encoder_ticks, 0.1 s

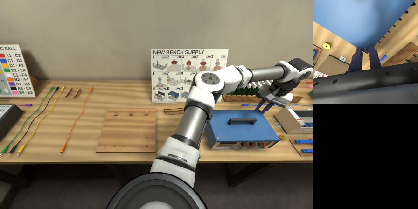R joints 19 94 93 60 86 90 140, 669 -500 109, 1 0 -100, 64 77 1, 16. Torso joints 674. Base. Head 0 48. Camera 249 0 614, 67 0 -74, 0 -100 0
2268,3120,3101,2734,3022,3069,3646,16,674,0,0,2048,2047,2595

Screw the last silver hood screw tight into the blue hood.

2271,3125,3109,2730,3014,3068,3329,16,674,0,0,2048,2047,2595
